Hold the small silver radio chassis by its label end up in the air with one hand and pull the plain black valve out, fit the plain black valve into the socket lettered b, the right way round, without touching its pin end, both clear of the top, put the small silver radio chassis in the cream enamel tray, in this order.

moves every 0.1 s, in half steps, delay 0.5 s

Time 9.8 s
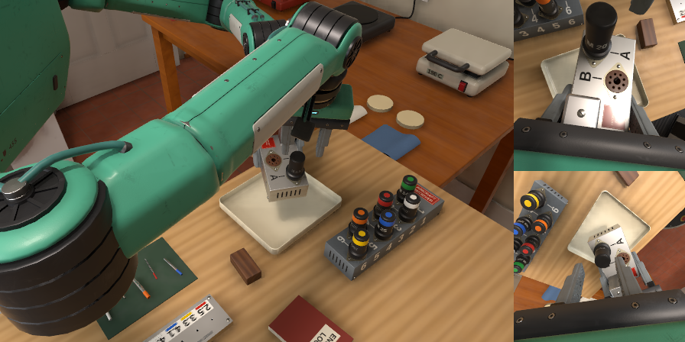C543 R515613383496598520400495506044e459561299 L508634400509590457402500480070e477606510

R497508503
hold
hold
R497498500500500500464
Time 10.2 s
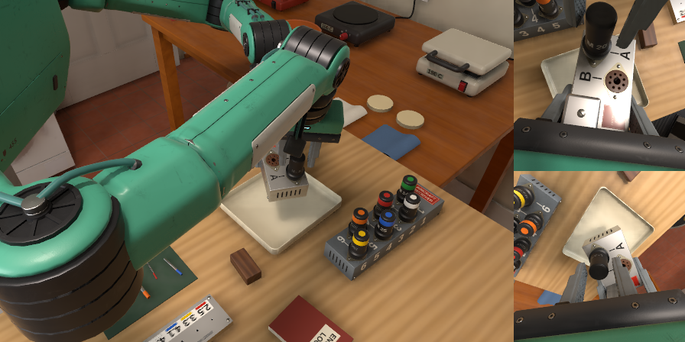C543 R513622386496598521400495506036e460565299 L508634400509590457402500480070e477606510

hold
hold
hold
hold
hold
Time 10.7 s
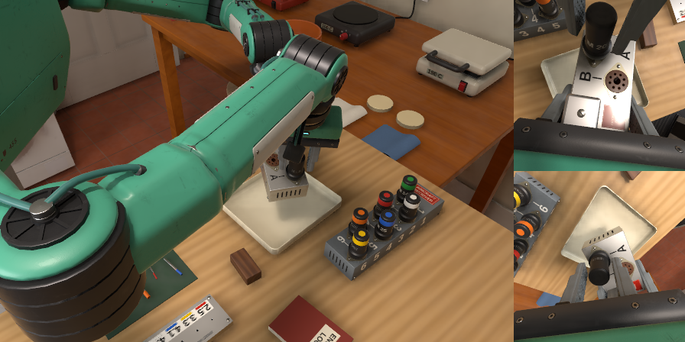C543 R513624386497598521400495506036e460567299 L508634400509590457402500480070e477606510

R496490499498500496500
R494482498495502493500
R497478497493500502500
R501480498492498509500
R500484497497500497500
R495486496500502484500
